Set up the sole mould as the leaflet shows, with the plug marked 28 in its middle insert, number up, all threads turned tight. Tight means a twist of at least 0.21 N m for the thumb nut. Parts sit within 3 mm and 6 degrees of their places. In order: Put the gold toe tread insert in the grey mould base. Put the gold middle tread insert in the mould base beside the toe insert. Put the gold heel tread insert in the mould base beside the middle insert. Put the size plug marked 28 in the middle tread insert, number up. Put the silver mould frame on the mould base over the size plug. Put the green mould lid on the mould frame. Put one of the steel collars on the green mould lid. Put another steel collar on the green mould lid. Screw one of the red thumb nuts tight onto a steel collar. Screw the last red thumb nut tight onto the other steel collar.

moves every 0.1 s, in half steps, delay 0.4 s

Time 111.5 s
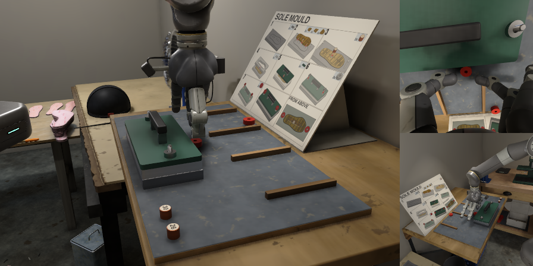C521 R496569434500600500486500599036t500469658i530625657m500528660r470625657e412452418

R500528500
R500526500
R500520500
R500510500
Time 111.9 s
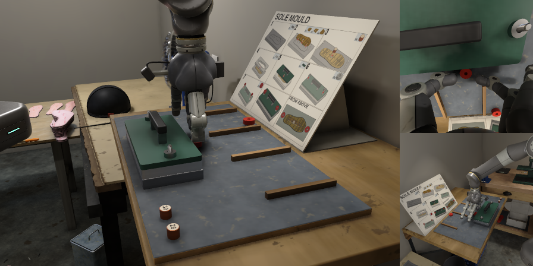C521 R496573435500600500486500599038t500468658i530625657m500530661r470625657e413453418

R499504498
R499502498
hold
R500500500
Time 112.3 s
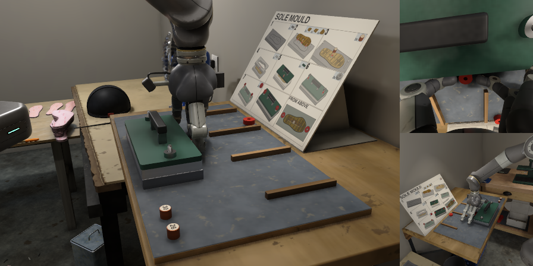C521 R496577435500600500486500599038t500468658i530625657m500530661r470625657e415454418

hold
Rt500505500m500495499
Rt500506500
Rm500495499
Rm500495500
Rt500502500m500495500
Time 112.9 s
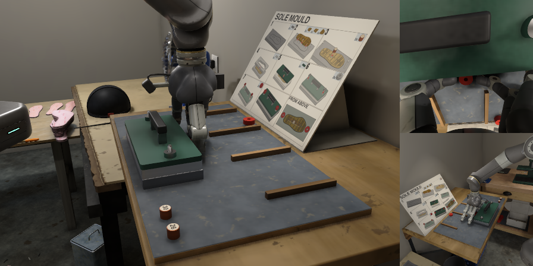C521 R496578434500600500486500599037t500469658i530625657m500529660r470625657e415454418

Rt500497500m500500501
Rt500500499i500497502m500496498r500497502
Rt500504497i500493506m500492495r500494506
Rt500507496i500493506m500489494r500493506
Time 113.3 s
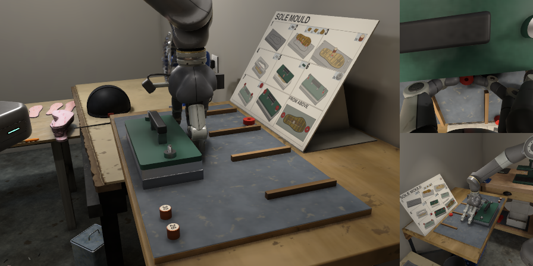C521 R496578434500600500486500599027t500474658i530625657m500524660r470625657e415454418

Ri500492506m500491496r500492506
Rt500508497i500492506m500490497r500492506
Ri500492506r500492506
Ri500492505r500492505
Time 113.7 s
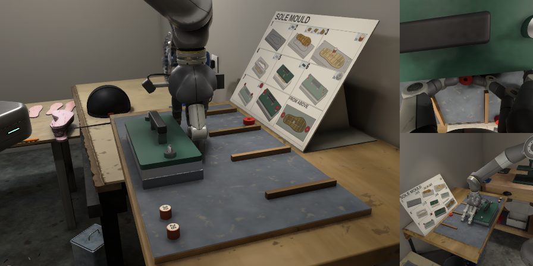C521 R496578434500600500486500599025t500473657i530620661m500521658r470620661e415454418

R499498498t500508498i500492505m500489496r500492505
R501486497i500492505m500488495r500492505
R500468500i500492505r500492505
R496438505i500492505r500492505
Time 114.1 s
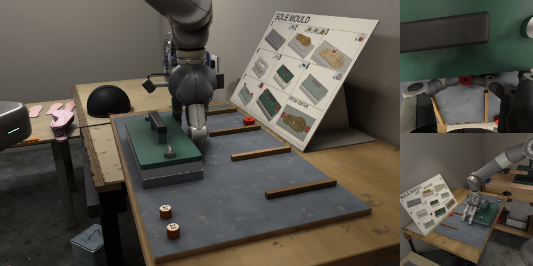C521 R496577435500600500486500599024t500475657i530613666m500522659r470613666e415454418

R486416508i500492505r500492505
R473416513500504500500i500492504r500493503
R460430519501514502500
R450454525499536503500
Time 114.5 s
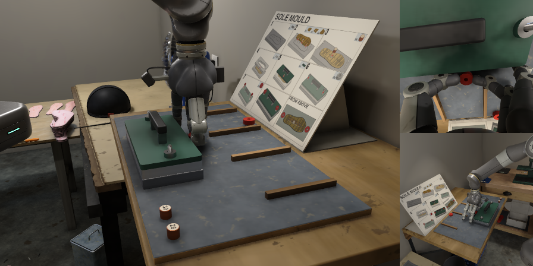C521 R496570435501600500486500599023t500475658i530604672m500522659r470604672e411451419

R441476530499556503500i500498501r500498501
R438492532500566500500
R439500531500564500500
R444510531501554502500
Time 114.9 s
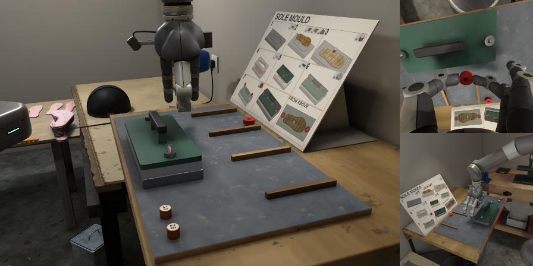C521 R488555439501600500500500600023t500475658i530596676m500522659r470596675e399445423

R452516524501542502500
R471520514501524502500
R491520505
R500514500
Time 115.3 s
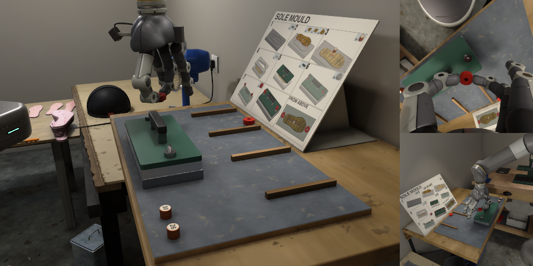C521 R474555446501600500545500589023t500475658i530595676m500522659r470595676e388440428

hold
hold
hold
hold
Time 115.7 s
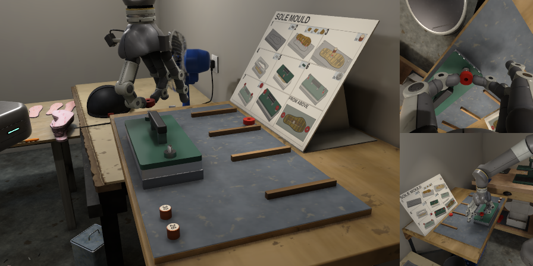C521 R471559448500600500554500584023t500475658i530595677m500522659r470595676e387440429

hold
R500506500
R500512500
R500514500
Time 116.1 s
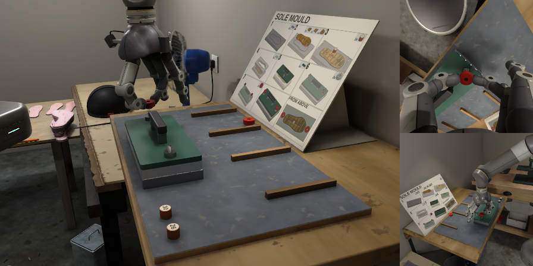C521 R470559448500600500554500584023t500475658i530595677m500522659r470595676e387440429

R498510501
R498506501
hold
hold
hold
